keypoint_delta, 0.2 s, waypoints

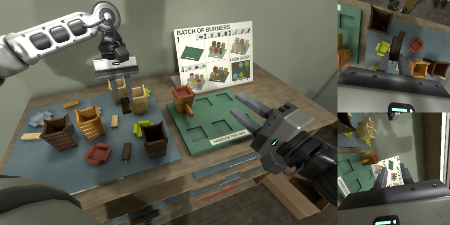R 164 244 268, -50 1 86, 0 -100 1, 36. L -134 301 362, 8 96 -28, -95 -1 -31, 24. Base. Head 26 45. Camera 1338, 0 71 71, 100 0 0

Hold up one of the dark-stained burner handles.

R500500500 L606451497531499508483499496 B500500500
